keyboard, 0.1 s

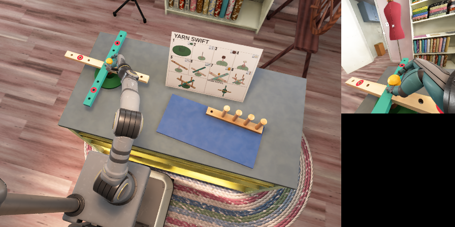R -293 1021 657, -78 57 26, 32 0 95, 16, tips 12 19 104, 12 57 105, 5 38 52. Base. Camera 1184, 0 94 35, 100 0 0

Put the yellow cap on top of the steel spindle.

> a6 f4 w3 q1 x15
